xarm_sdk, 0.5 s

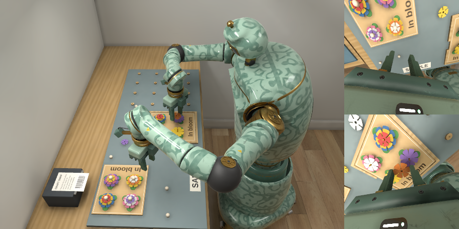R 441 10 79, -1 -1 -100, -63 -77 1, 43. L 532 319 139, -3 -1 -100, -48 -88 3, 39. Base. Camera 407 907 924, 4 -73 -68, -100 -4 -2
right.set_servo_cartesian([441.4, 10.2, 79.5, 179.3, 0.0, -39.4])
right.set_gripper_position(333)
left.set_servo_cartesian([532.3, 319.0, 139.4, 178.4, 1.3, -28.9])
left.set_gripper_position(298)
base.move(0.0, 0.0, 0.0)

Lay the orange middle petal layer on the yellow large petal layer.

right.set_servo_cartesian([434.6, 66.0, 65.5, 180.0, 0.0, -42.1])
right.set_gripper_position(302)
left.set_servo_cartesian([532.1, 318.9, 139.7, 178.4, 1.2, -28.9])
base.move(0.1, 0.0, 0.0)
